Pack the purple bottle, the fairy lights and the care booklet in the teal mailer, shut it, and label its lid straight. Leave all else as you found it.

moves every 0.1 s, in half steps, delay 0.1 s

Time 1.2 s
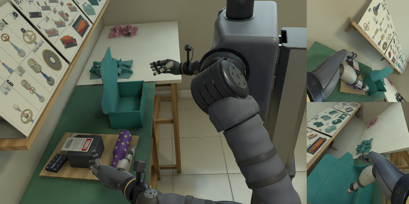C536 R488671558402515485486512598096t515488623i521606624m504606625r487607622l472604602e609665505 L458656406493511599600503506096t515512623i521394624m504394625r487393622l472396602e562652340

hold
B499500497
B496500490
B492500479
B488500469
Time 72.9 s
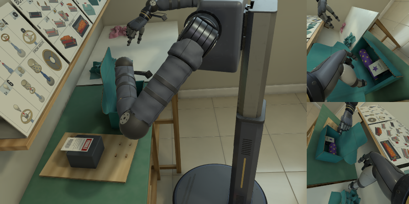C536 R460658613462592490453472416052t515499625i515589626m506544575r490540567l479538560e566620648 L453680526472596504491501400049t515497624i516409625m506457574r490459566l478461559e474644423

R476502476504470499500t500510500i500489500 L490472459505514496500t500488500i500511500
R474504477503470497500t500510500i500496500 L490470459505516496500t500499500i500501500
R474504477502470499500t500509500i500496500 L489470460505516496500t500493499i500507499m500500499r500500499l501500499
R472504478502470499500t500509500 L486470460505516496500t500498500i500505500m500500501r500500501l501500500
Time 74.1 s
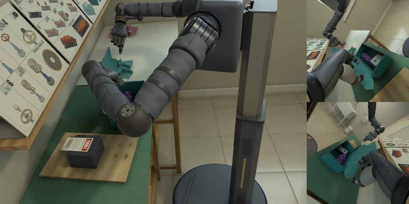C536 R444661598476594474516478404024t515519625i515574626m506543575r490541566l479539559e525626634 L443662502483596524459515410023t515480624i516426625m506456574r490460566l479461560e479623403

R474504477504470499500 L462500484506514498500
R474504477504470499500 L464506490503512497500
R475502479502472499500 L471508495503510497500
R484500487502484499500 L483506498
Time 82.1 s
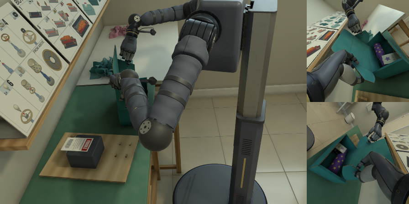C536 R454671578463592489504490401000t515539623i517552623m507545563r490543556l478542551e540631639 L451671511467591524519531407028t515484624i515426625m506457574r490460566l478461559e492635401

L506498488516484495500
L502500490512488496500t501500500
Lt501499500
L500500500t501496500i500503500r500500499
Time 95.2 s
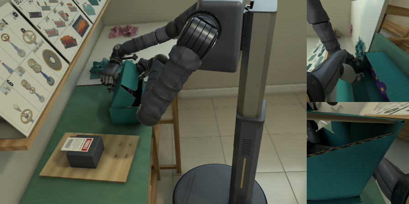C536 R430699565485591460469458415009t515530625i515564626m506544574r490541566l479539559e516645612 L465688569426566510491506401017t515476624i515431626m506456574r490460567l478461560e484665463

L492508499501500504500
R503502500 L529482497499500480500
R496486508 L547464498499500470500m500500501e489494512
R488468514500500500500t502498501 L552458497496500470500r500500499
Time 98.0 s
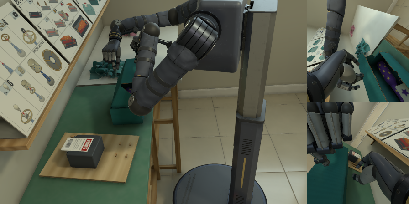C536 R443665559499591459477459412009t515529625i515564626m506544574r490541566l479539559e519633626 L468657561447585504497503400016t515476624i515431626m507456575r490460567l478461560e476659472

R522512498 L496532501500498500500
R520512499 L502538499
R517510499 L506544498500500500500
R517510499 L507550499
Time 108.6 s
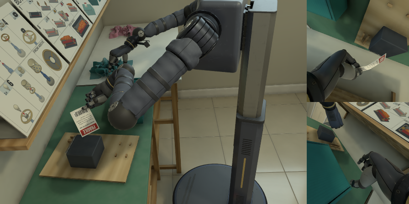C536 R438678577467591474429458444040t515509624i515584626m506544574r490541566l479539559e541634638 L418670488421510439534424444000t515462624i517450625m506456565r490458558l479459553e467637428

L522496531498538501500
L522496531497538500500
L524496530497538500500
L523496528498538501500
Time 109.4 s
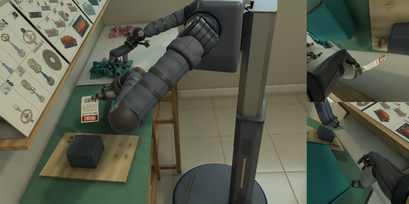C536 R438678577467591474429458444040t515509624i515584626m506544574r490541566l479539559e541634638 L426669503401508491500422437000t515461625i517450625m506457567r490459560l478460555e469631417

L520498528497538500500
L518498529498538501500
L518496529498538501500
L518498529497538500500
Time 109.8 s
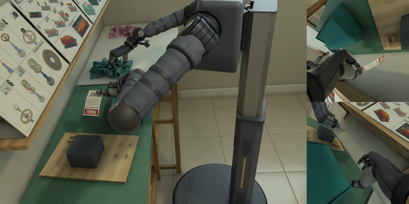C536 R438678577467591474429458444040t515509624i515584626m506544574r490541566l479539559e541634638 L431668511402508518483421441000t515461625i517450625m506457567r490459560l478460555e471627413

L517498530497538500500e494470492
L517498530497538500500
L515496532497538500500
L516498533497538500500t502494498
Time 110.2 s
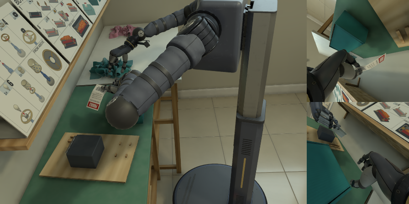C536 R438678577467591474429458444040t515509624i515584626m506544574r490541566l479539559e541634638 L435667518411508545468420450000t515461625i517450625m506457567r490459560l478460555e470621411

L515498532497538500500
L515500532497538500500
L516500533497540500500
L516500533497540500500
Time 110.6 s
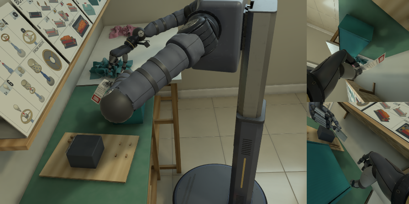C536 R438678577467591474429458444040t515509624i515584626m506544574r490541566l479539559e541634638 L439667526427509567455419462000t515461624i517449625m506457567r490459560l478460555e466615412

L515498534497538500500
L515498534497538500500
L513500536497538500500
L512500534497538500500
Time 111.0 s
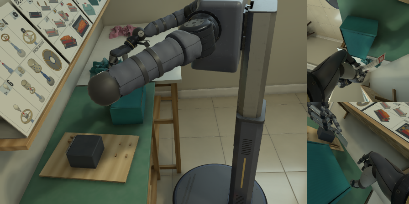C536 R438678577467591474429458444040t515509624i515584626m506544574r490541566l479539559e541634638 L443667534449510585446419478000t515461624i517449625m506457567r490459560l478460555e458603419

L512500534497538500500
L512500534497538500500
L513502536497538500500
L513504533497534500500e485462584
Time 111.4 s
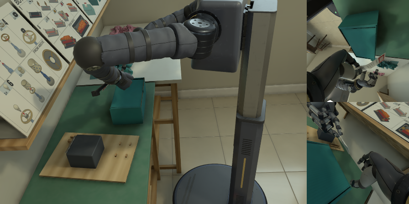C536 R438678577467591474429458444040t515509624i515584626m506544574r490541566l479539559e541634638 L447667542475511596443418495000t515461624i517449625m506457567r490459560l478460555e450585438

L519518521497522500500e491500543
R501500494 L526534507e493532508
R498504468 L532540498
R496508441 L535536495
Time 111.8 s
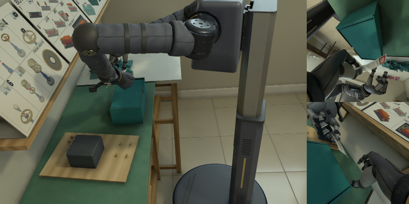C536 R438678577467591474429458444040t515509624i515584626m506544574r490541566l479539559e541634638 L452671547491513599443418506000t515461624i517449625m506457567r490459560l478460555e448583449

R496512428e481534469 L536534497
R499514429e488554456 L537536498
R498514430e495566445 L531540501
R498514430e496570437 L526544500
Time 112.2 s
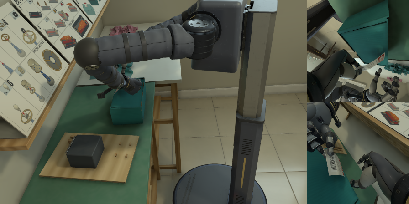C536 R437681563467591474429458444040t515509624i515584626m506544574r490541566l479539559e537641632 L459679546491513599442418505000t515461624i517449625m506457567r490459560l478460555e447593446

R498514430e498570430 L519546498
R497512436e499562429 L513544497
R499508460e501538453 L507528499
R500502487
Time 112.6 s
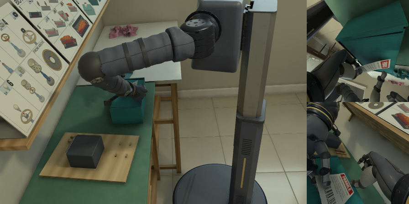C536 R437684548467591474429458444040t515509624i515584626m506544574r490541566l479539559e536655617 L463688546491513599442418505000t515461624i517449625m506457567r490459560l478460555e448604445

hold
hold
R500500500
hold
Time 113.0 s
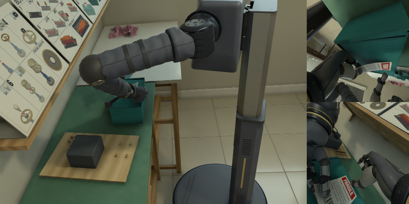C536 R437684547467591474429458444040t515509624i515584626m506544574r490541566l479539559e537657615 L464690546491513599443418505000t515461624i517449625m506457567r490459560l478460555e448605445

R500500497
R500500497 L499498498
hold
hold
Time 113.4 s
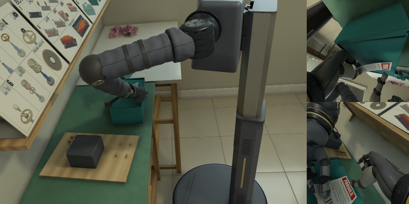C536 R437684546467591474429458444040t515509624i515584626m506544574r490541566l479539559e536657615 L463690546491513599443418505000t515461624i517449625m506457567r490459560l478460555e448605445

hold
R500514500e506512488 L502500499500498500500
R500526500e512522477 L503500497500496500500
R502526499e512522477
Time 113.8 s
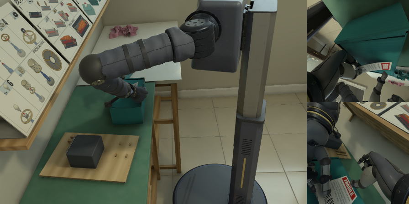C536 R437685547467591474429458444040t515509624i515584626m506544574r490541566l479539559e537658614 L463689546490513599442418505000t515461624i517449625m506457567r490459560l478460555e448605445

R499518498e509516482
R500516500e507512484
R500512500e507510487 Lt501496499i500502499m500500501
R500510500e505506491 Lt500499500i500501500m500500501
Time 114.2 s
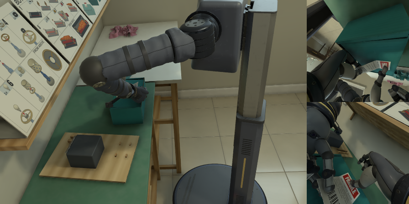C536 R436689546467591474429458444039t515509624i515584626m506544574r490541566l479539559e539662610 L464689545489513599442418505000t515461624i517449625m506457567r490459560l478460555e448606444

Lt500501500i500499500m500500499
Lt500502500i500497501m500500499
Lt500503500i499495501
Rt500498501 Lt500504500i499494501
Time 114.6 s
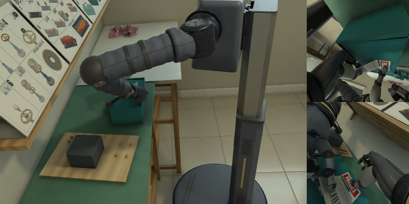C536 R437689547467591474429458444038t515510624i515584626m506544574r490541566l479539559e539662609 L464689545489513599443418504000t515463625i517450625m506457567r490459560l478460555e448606444

Lt500508500i498485500m500500503r500500502l500500502
Lt500505500i498482499m500500505r500500503l501501503
Rt499497500 Li498482497m500500505
L503500500500500500500i498486498m500500502r500500502l501501502
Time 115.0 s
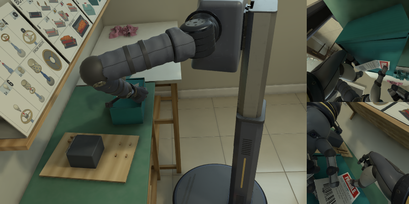C536 R436689547467591474429458444038t516511625i515584626m506544574r490541566l479539559e539662609 L463689546489513599443418504006t515470625i516439625m506457570r490459562l478461556e448606444

Lt500505499i498485498m500500502r500500502l500500502
Rt498497500 L509504498t500506499i498484499m500500502r500500502
L513504497t500505500i498485500
Rt497497500 L517506496i498486501r500501501
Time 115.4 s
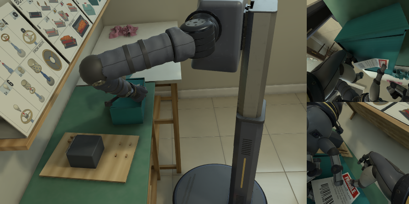C536 R436689546467591474429458444039t516510625i515584626m506544574r490541566l479539559e539662609 L463688546489513598443418504014t515473624i515432622m506457573r490459565l478461559e448605444

L522506495i498487502
L520506497i499491502r500501501
R503510500 L523504497i499494501
R514510499t496496500e519512492 L530502496i499497501
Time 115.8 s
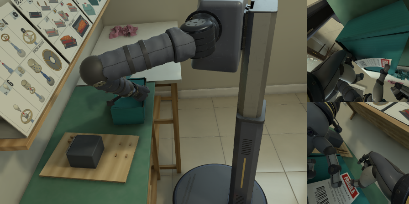C536 R437689546467591474429458444039t516510625i515584626m506544574r490541566l479539559e539662609 L465688546489514598443418505021t515476624i514423625m506457574r490460566l478461559e448606444

R528510500e536522484 L535500492502498496500t500508500i500490500
R534510501e542526479 L538496474506490488500t500516500i500481498
R537510501t496493499e544524478 L538496454508482478500t500523500i501471496
R536512500e544522478 L535498441509478472500t500525500i501467494
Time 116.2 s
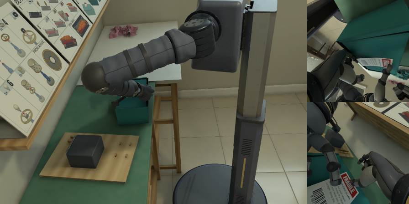C536 R441689546467591474429458444037t516512625i515584626m506544574r490541566l479539559e545666606 L471687544487512598441420502031t515483625i515418626m506457574r490460566l478461559e451610438

R534510498t497491499e544520478 L532500438509478472500t500521498i503468490
R536510500e542514485 L529492443510478474500i501492497
R538510500t502489500e542514485 L529492446510478474500i499507503
R538510500e542514479 L529492446510478474500i499509504
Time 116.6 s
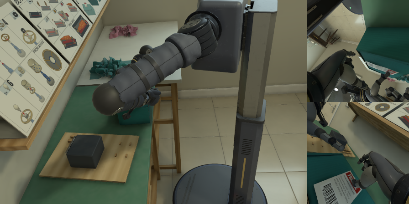C536 R448690546466590474429457444036t511513623i515584626m506544574r490541566l479539559e553670602 L478686532474510596427433487074t515510623i516385620m506457574r490460566l478461559e461618420

R538510500t504489500e542510485 L529492446511478476500
R537512498t505488501e539504497 L529492446511480476500
R537510498 L529492446510480474500i500501500
R524500498t506487501 L527492447510478474500
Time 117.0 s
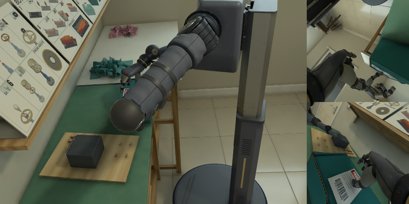C536 R455690546466590474429457444037t511512623i515584626m506544574r490541566l479539559e561672599 L483684520460509591419449470071t515512623i515394623m506457574r490460566l478461559e475620405

R508488504t506484499i500504500e507504489 L525492452510480477500
R485472517t504477497i500513500e485500497 L515496470506488485500
R467458532t500481496i500520498e464490516
R453450550t498492499e454482532 L498500501
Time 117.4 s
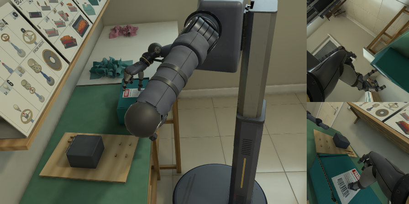C536 R457687547467591474429458444058t518494624i515590626m506544574r490541566l479539559e562672598 L488683510450511586417465457071t515512623i515395623m506457574r490460566l478461559e485618396

R452446564500502500500t497501500e452478536
R461446573498504501500t498504501e463476540
R474454580498506501500
R496472588498506501500
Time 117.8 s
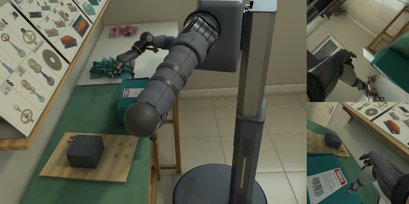C536 R448676560466590474428457445073t515486622i515605624m506544574r490541566l479539559e553668606 L487683510450511586417465456071t515512623i515395623m506457574r490460566l478461559e485618396

R519490590500506503500
R540510588498506501500
R548520582497506503500
R542516574
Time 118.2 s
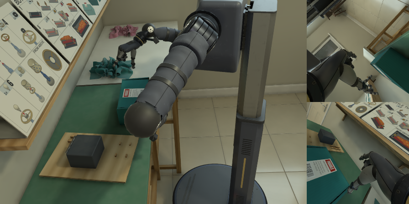C536 R451673579464590475426456449072t515488622i515605624m506544574r490541566l479539559e559664615 L487683510450511586417465457071t515512623i515395623m506457574r490460566l478461559e485618396

R527508563500504503500
R513504538
hold
hold
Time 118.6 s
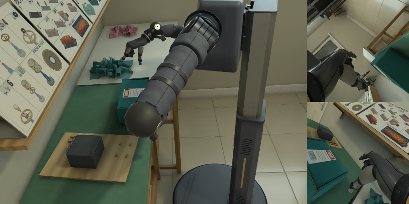C536 R457675591461589475426454451072t515488622i515605624m506544574r490541566l479539559e569661619 L488683510450511586417465457071t515512623i515395623m506457574r490460566l478461559e485618396

hold
hold
hold
L501500502
R501500502
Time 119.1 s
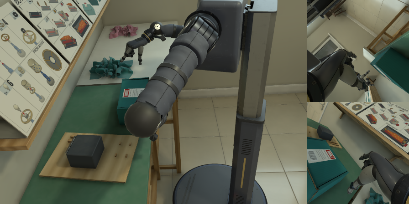C536 R457675592462589475426454451072t515488622i515605624m506544574r490541566l479539559e569661619 L488683510450511586417465457071t515512623i515395623m506457574r490460566l478461559e485618396

hold
hold
hold
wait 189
R501504460502498499500
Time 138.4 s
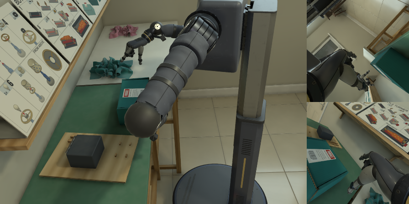C536 R457675592462589475426454451072t515488622i515605624m506544574r490541566l479539559e569661619 L488683510450511586417465457071t515512623i515395623m506457574r490460566l478461559e485618396

R502510419500496497500
R502512401502494499500
R502510401502494499500
R502510403502494499500
